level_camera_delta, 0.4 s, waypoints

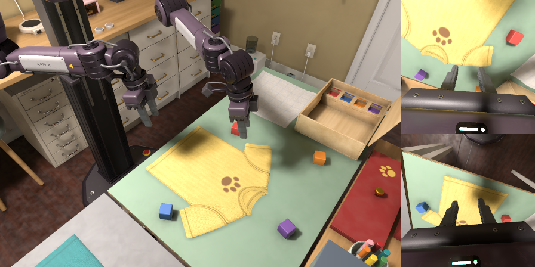R -155 591 644, 19 98 -6, 30 -1 96, 40. L 124 594 595, 19 98 -5, 26 0 96, 40. Base. Camera 759, -1 72 70, 100 1 0

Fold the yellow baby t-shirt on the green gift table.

R496501509499494499500 L500499486499500500500
